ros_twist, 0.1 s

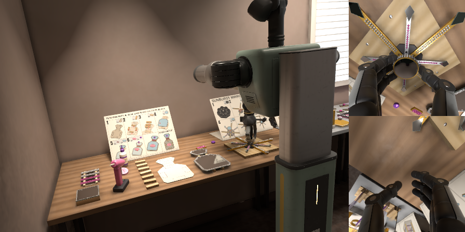R 429 -341 86, -1 1 -100, 70 71 0, 21, tips 0 -20 145, 23 18 146, 0 18 146, -23 19 147. L 370 -82 65, -1 0 -100, -69 72 1, 51, tips 0 33 145, 23 -29 146, 0 -36 147, -23 -27 146. Base. Camera -828 753 605, 92 -29 -25, -32 -94 -10

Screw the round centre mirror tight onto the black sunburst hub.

right_twist: {linear: {x: 0.000, y: 0.000, z: 0.000}, angular: {x: 0.00, y: 0.00, z: 0.00}}
right_gripper: {position: 0.021}
right_thumb: {thumb_x: 0.000, thumb_y: 0.000, thumb_z: 0.000}
right_index: {index_x: 0.000, index_y: 0.000, index_z: 0.000}
right_middle: {middle_x: 0.000, middle_y: 0.000, middle_z: 0.000}
right_ring: {ring_x: 0.000, ring_y: 0.000, ring_z: 0.000}
left_twist: {linear: {x: 0.002, y: -0.003, z: -0.029}, angular: {x: 0.00, y: 0.00, z: 0.00}}
left_gripper: {position: 0.036}
left_thumb: {thumb_x: 0.000, thumb_y: 0.000, thumb_z: 0.000}
left_index: {index_x: 0.000, index_y: 0.000, index_z: 0.000}
left_middle: {middle_x: 0.000, middle_y: 0.000, middle_z: 0.000}
left_ring: {ring_x: 0.000, ring_y: 0.000, ring_z: 0.000}
cmd_vel: {linear: {x: 0.000, y: 0.000}, angular: {z: 0.00}}
